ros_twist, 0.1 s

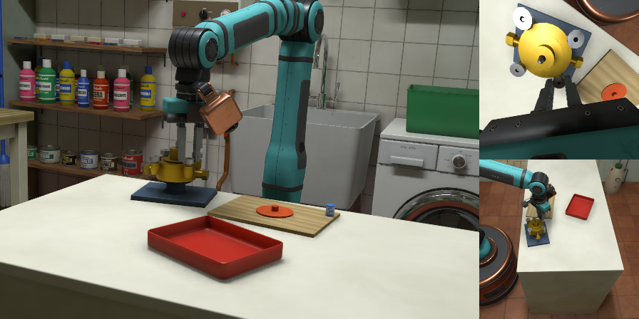R 548 38 103, 0 0 -100, -81 58 0, 21. Camera 1495 763 351, -83 -52 -21, -54 84 6

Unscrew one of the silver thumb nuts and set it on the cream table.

twist: {linear: {x: 0.000, y: 0.000, z: 0.000}, angular: {x: 0.00, y: 0.00, z: 2.08}}
gripper: {position: 0.000}
